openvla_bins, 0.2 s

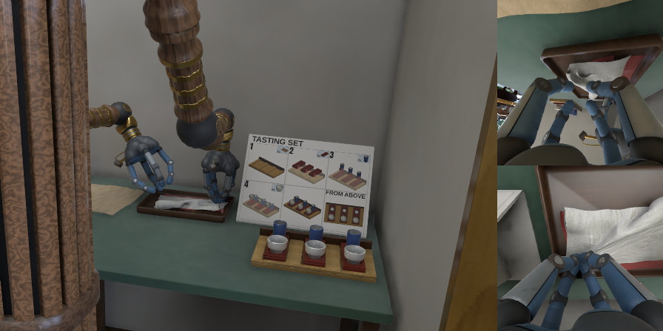R -106 116 1665, -7 96 28, -57 -27 77, 0, tips 0 -8 179, 11 0 180, 0 7 181, -11 -1 180. L -301 63 1595, 51 86 -7, -29 25 92, 41, tips 0 30 179, 30 0 179, 0 -30 179, -30 0 179. Base. Camera 617, 6 -96 -28

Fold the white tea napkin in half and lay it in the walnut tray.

128 128 128 128 128 128 0 128 128 128 128 128 128 128 128 128 128 128 128 128 129 129 130 147 125 53 128 128 128 128 128 128 128 128 128 128 128 128 128 128 128
